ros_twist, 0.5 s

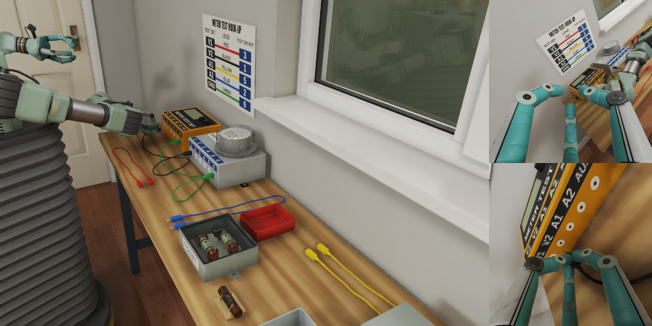R 620 4 810, 78 -29 -55, -52 19 -83, 4, tips 0 -6 143, 11 4 145, -12 4 145. L 441 234 1106, 67 -73 -14, -74 -67 0, 28, tips 0 22 147, 19 -11 146, -19 -11 146. Base. Camera -245 -1243 1397, 67 59 -45, 66 -75 0

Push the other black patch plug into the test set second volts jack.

right_twist: {linear: {x: 0.028, y: -0.012, z: 0.003}, angular: {x: 0.00, y: 0.03, z: -0.12}}
right_gripper: {position: 0.003}
right_thumb: {thumb_x: 0.000, thumb_y: 0.002, thumb_z: -0.002}
right_index: {index_x: -0.002, index_y: -0.002, index_z: -0.002}
right_middle: {middle_x: 0.002, middle_y: 0.000, middle_z: -0.002}
left_twist: {linear: {x: 0.000, y: 0.001, z: 0.000}, angular: {x: 0.00, y: 0.00, z: 0.00}}
left_gripper: {position: 0.028}
left_thumb: {thumb_x: 0.000, thumb_y: 0.000, thumb_z: 0.000}
left_index: {index_x: 0.000, index_y: 0.000, index_z: 0.000}
left_middle: {middle_x: 0.000, middle_y: 0.000, middle_z: 0.000}
cmd_vel: {linear: {x: 0.000, y: 0.000}, angular: {z: 0.000}}
